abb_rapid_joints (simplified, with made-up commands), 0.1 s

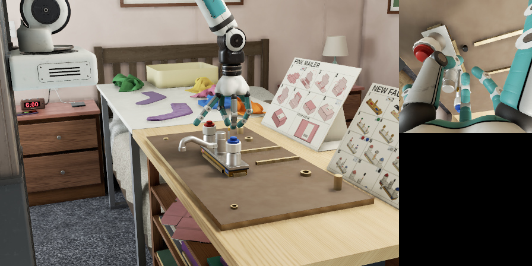R joints 2 43 106 0 31 71, 576 -14 121, 1 0 -100, 31 -95 1, 25, tips 0 -20 147, 113 -36 129, 12 16 146, -12 17 147, -112 -36 129. Torso joints 836. Base. Camera 4 -1258 457, 34 91 -26, 93 -35 -2
MoveAbsJ [1.6,43.0,105.9,-0.2,30.6,70.7], v10, fine, tool0;
g_MoveTo 24.6;
Set_thumb [0.0,-20.2,146.6];
Set_index [112.6,-36.5,129.0];
Set_middle [12.0,16.2,146.4];
Set_ring [-12.1,16.6,146.8];
Set_little [-112.5,-36.5,129.5];
Set_torso [836.2];
Set_base [0.0,0.0,0.0];

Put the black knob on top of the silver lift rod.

MoveAbsJ [1.6,48.9,103.5,0.7,27.3,69.5], v300, fine, tool0;
g_MoveTo 24.9;
Set_thumb [0.0,-20.3,146.6];
Set_index [112.3,-36.6,129.4];
Set_middle [11.5,15.7,146.4];
Set_ring [-12.1,17.1,146.3];
Set_little [-112.5,-36.6,129.4];
Set_base [-0.1,0.0,0.0];
